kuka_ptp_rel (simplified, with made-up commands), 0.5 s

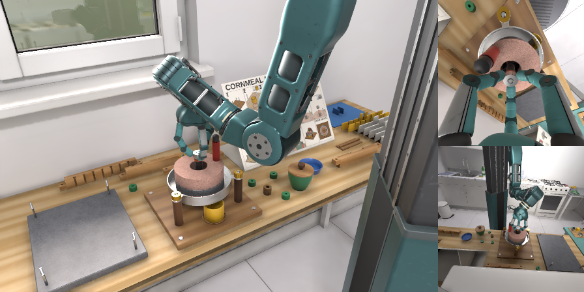R joints 27 7 108 -43 -109 -106, 343 -211 166, 0 0 -100, 45 89 0, 24, tips 0 -21 153, 17 10 152, -17 10 152. Torso joints 819. Base. Camera 140 552 633, 16 -85 -50, -98 -18 -2

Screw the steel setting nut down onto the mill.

PTP_REL {A1 2.14, A2 -6.08, A3 7.53, A4 10.78, A5 18.23, A6 -26.31}
GRIP(29.4)
SET_thumb({thumb_x 0.0, thumb_y -2.7, thumb_z 0.4})
SET_index({index_x 2.5, index_y 1.9, index_z 0.5})
SET_middle({middle_x -3.3, middle_y 1.7, middle_z 1.2})
